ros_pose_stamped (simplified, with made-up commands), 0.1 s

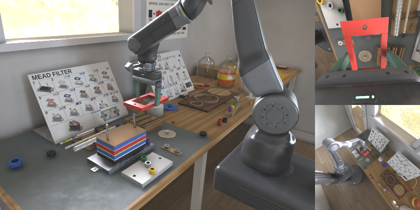R 519 46 192, 0 0 -100, 100 1 0, 95. Base. Camera -87 732 522, 58 -73 -36, -77 -63 3
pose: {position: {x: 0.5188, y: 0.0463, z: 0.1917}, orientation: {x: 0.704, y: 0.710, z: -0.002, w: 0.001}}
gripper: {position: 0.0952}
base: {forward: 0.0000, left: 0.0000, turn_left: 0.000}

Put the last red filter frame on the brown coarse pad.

pose: {position: {x: 0.5212, y: 0.1096, z: 0.2011}, orientation: {x: 0.704, y: 0.711, z: 0.000, w: -0.002}}
gripper: {position: 0.0821}
base: {forward: 0.0001, left: 0.0002, turn_left: 0.000}
